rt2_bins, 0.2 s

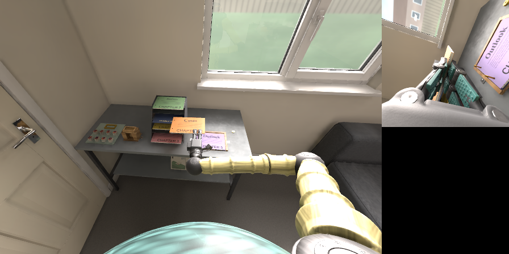R 731 -174 185, 96 -28 -2, -3 -1 -100, 6. Base. Head -11 43. Camera 132 -17 808, 72 -14 -68, -19 -98 0

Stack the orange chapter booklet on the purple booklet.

0 118 93 127 127 129 128 255 128 128 128 128 128
